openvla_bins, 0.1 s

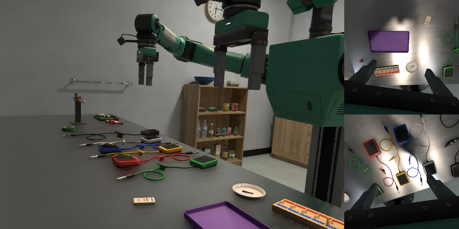R -101 -122 970, -5 99 13, -34 -14 93, 110. L 121 -63 503, -5 99 13, -34 -14 93, 110. Camera 277, 5 -99 -13

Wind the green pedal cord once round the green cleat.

128 128 128 128 128 128 255 128 128 128 128 128 128 162
